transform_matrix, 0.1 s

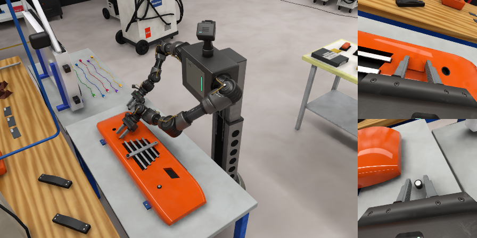R 431 -486 17, 83 11 -55, 13 -99 0, 32. L 605 -139 84, 83 11 -54, 13 -99 2, 43. Base. Camera 851 1315 1344, -32 -71 -63, -89 45 -4
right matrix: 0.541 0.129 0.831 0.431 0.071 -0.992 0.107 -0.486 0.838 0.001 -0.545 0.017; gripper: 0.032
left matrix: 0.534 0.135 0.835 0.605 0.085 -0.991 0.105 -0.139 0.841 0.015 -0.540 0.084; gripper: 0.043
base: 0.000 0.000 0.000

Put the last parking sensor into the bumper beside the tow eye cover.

right matrix: 0.541 0.128 0.831 0.430 0.071 -0.992 0.107 -0.486 0.838 0.001 -0.545 0.017; gripper: 0.000
left gripper: 0.058
